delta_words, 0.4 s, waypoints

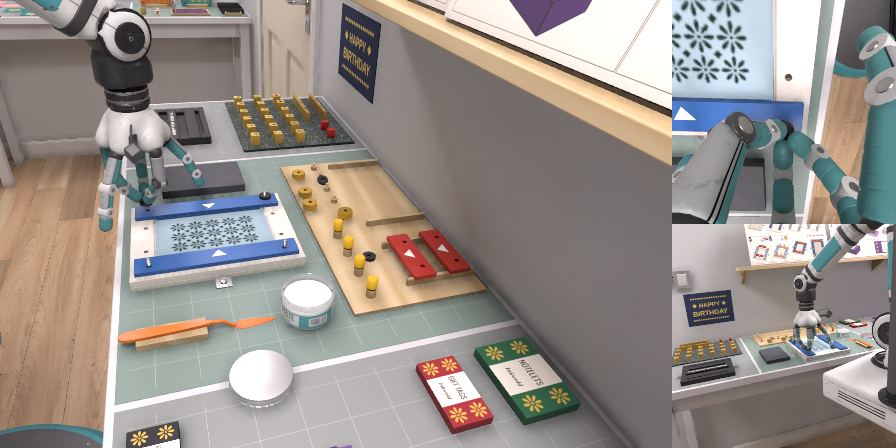R -288 413 694, 0 100 0, -83 0 56, 6, tips 0 -10 145, 90 -29 145, 7 9 146, -7 9 146, -89 -29 145. Base. Camera 462, 3 55 84, 100 -6 0

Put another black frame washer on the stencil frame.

R down 11 close 6t500507496i500500500m495494496r505494496l500499499
